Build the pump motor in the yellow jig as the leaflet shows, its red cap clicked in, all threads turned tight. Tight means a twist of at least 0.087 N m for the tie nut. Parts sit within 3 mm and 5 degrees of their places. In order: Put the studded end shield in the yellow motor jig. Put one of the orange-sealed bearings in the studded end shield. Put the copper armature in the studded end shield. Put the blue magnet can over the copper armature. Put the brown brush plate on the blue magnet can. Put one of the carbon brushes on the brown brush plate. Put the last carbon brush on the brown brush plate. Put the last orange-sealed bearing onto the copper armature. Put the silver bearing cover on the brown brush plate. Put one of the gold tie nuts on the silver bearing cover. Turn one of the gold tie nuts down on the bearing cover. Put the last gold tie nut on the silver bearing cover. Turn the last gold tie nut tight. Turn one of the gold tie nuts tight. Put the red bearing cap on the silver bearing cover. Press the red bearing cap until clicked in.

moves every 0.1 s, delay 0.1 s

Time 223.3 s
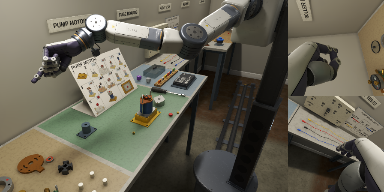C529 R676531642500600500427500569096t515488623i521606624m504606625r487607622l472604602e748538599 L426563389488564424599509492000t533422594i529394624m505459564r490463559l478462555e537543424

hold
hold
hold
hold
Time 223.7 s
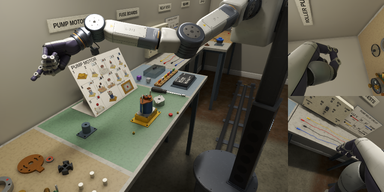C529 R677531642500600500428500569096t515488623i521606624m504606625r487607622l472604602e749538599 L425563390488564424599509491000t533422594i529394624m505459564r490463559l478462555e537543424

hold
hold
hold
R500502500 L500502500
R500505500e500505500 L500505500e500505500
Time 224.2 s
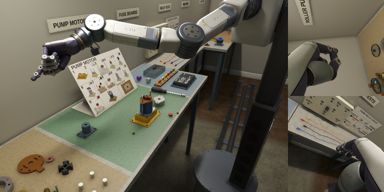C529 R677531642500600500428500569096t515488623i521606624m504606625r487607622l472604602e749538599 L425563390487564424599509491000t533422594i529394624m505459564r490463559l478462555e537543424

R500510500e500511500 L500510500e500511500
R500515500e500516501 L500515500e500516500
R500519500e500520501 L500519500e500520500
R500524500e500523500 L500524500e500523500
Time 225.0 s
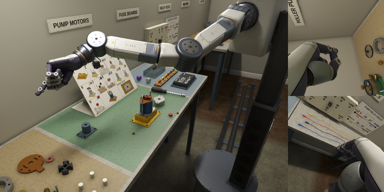C529 R677546642500600500428500569096t515488623i521606624m504606625r487607622l472604602e749551598 L425578390487564424599509491000t533422594i529394624m505459564r490463559l478462555e537555424

R500524500e500524500 L500524500e500524500
R500524500e500524500 L500523500e500524500
R500524500e500524500 L500524500e500524500
R500524500e500524500 L500524500e500524500
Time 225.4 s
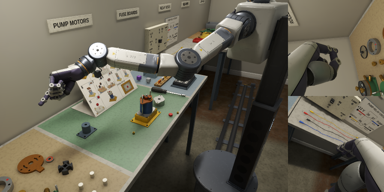C529 R677555642500600500428500569096t515488623i521606624m504606625r487607622l472604602e749561598 L425587390487564424599509491000t533422594i529394624m505459564r490463559l478462555e537565424

R500523500e500524500 L500524500e500524500
R500523500e500523501 L500523500e500523500
R500523500e500524500 L500523500e500524500
R500524500e500524500 L500523500e500523500
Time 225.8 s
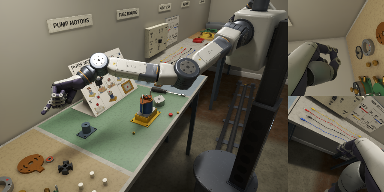C529 R677564642500600500428500569096t515488623i521606624m504606625r487607622l472604602e749570598 L425596390487564424599509491000t533422594i529394624m505459564r490463559l478462555e537574425

R500523500e500523500 L500523500e500523500
R500522500e500523501 L500522500e500523500
R500523500e500523500 L500524500e500524500
R500523500e500523500 L500524500e500524500
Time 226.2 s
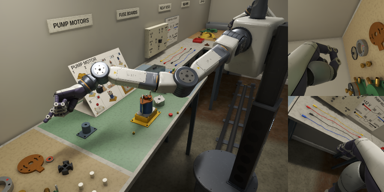C529 R677573642500600500428500569096t515488623i521606624m504606625r487607622l472604602e749578598 L425605390487564424599509491000t533422594i529394624m505459564r490463559l478462555e537582424

R500525500e500524499 L500525500e500524500
R500523500e500524501 L500523500e500523500
R500523500e500524501 L500523500e500523500
R500523500e500523501 L500522500e500523500
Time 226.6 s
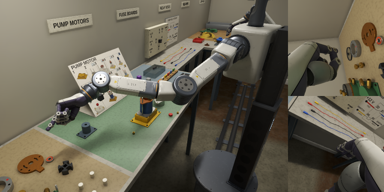C529 R677582642500600500428500569096t515488623i521606624m504606625r487607622l472604602e749587598 L425614390487564424599509491000t533422594i529394624m505459564r490463559l478462555e537592425

R500525500e500524500 L500524500e500524500
R500525500e500525499 L500525500e500525500
R500523500e500523500 L500524500e500524500
R500523500e500523500 L500524500e500524500
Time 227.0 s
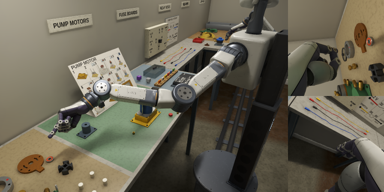C529 R677591642500600500428500569096t515488623i521606624m504606625r487607622l472604602e749596598 L425623390487564424599509491000t533422594i529394624m505459564r490463559l478462555e537600424

R500524500e500524500 L500524500e500524500
R500524500e500524500 L500523500e500523500
R500522500e500523501 L500522500e500523500
R500519500e499521503 L500519500e500522499
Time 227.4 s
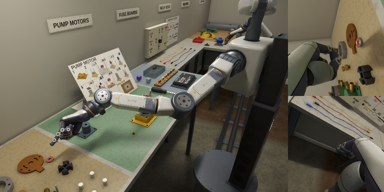C529 R677600642500600500428500569096t515488623i521606624m504606625r487607622l472604602e749605598 L425632390487564424599509491000t533422594i529394624m505459564r490463559l478462555e537609425

R500514500e499518504 L500515500e500518499
R500510500e499512503 L500510500e500512499
R500505500 Le500506500
hold
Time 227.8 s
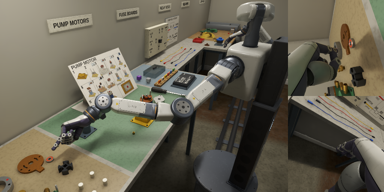C529 R677605642500600500428500569096t515488623i521606624m504606625r487607622l472604602e749612599 L425637390487564424599509491000t533422594i529394624m505459564r490463559l478462555e537616424

hold
hold
L494508499
L488515498
L484520498
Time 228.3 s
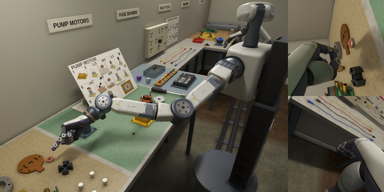C529 R677605642500600500428500569096t515488623i521606624m504606625r487607622l472604602e749612599 L425638390487564424599509491000t533422594i529394624m505459564r490463559l478462555e536617425

L484520499
L488519500
L494516500
L498513500
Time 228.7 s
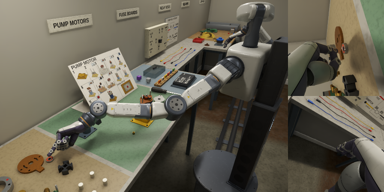C529 R677605642500600500428500569096t515488623i521606624m504606625r487607622l472604602e749612599 L419645389488564424599509491000t533422594i529394624m505459564r490463559l478462555e531617433

L500509499
hold
L500502500
hold
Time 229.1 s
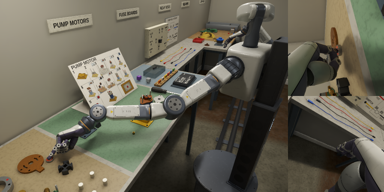C529 R677605642500600500428500569096t515488623i521606624m504606625r487607622l472604602e749612599 L419649389487564424599509491000t533422594i528393624m505459564r490463559l478462555e530618434

Li501496497
Li501496497
Li501496496
L501501500i501496496
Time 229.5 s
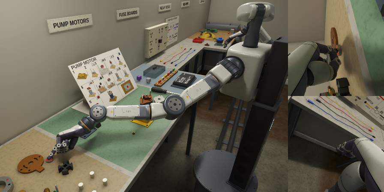C529 R677605642500600500428500569096t515488623i521606624m504606625r487607622l472604602e749612599 L419649389487564424599509491000t533422594i528393624m505459564r490463559l478462555e530618434

L504502501i501496496
L509502503i501497496
R500500500 L515501506
L520501509i501502499
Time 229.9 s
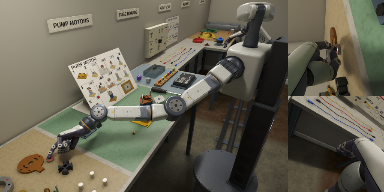C529 R677605642500600500428500569096t515488623i521606624m504606625r487607622l472604602e749613599 L420649390487564424599509491000t533422594i528388619m505459564r490463559l478462555e532619432

L523500510i502500500
L525500511i500501502
L525500511i500501503
L525501510i499501502
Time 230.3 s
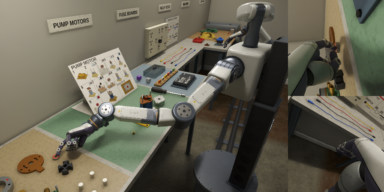C529 R677605642500600500428500569096t515488623i521606624m504606625r487607622l472604602e749613599 L428649394487564424599510491000t533422594i530387618m505459564r490463559l478462555e540622423

L525501509i500503502
L525501509i500502501
L525501509
L525501509i501503502
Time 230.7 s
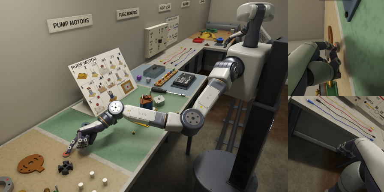C529 R677605642500600500428500569096t515488623i521606624m504606625r487607622l472604602e749613599 L438649397487564424599510491000t533422594i528389620m505459564r490463559l478462555e549627418

L525501509e519511492
L525501509
L525501509i501502501
L524501508i501501500
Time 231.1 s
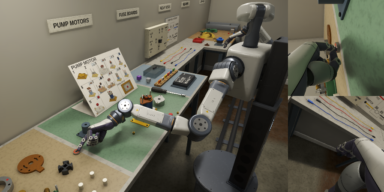C529 R677605642500600500428500569096t515488623i521606624m504606625r487607622l472604602e749613599 L447649401487564424599510491000t533422594i528390622m505459564r490463559l478462555e556632415

L521501507i501502500
L516499506
L509488504
L503476502
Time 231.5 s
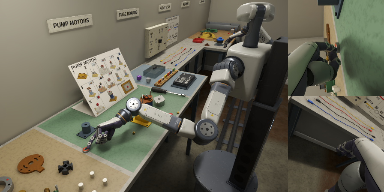C529 R677605642500600500428500569096t515488623i521606624m504606625r487607622l472604602e749613599 L455649404487564424599510491000t533422594i528391622m505459564r490463559l478462555e562636413

L500468500i500499500
L500471500
L500481500
L500492500
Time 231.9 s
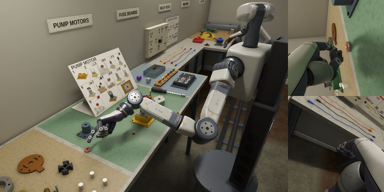C529 R677605642500600500428500569096t515488623i521606624m504606625r487607622l472604602e749613599 L456639404487564424599509491000t533422594i529391622m505459564r490463559l478462555e561634413

hold
hold
hold
Lt500506508i498500500
Lt497526523i493501501m501500503r500499501
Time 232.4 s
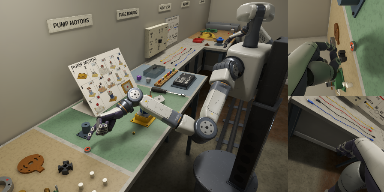C529 R677605642500600500428500569096t515488623i521606624m504606625r487607622l472604602e749613599 L456637404487564424599509491000t533422595i529391622m505459564r490463559l478462555e560633413

Lt491563532i492503502m501499506r500499503l500500501
Lt486571524i490505503m501498509r500498506l501499503
Lt487559509i493503502
Lt490534498i494502501m500498505l501500502
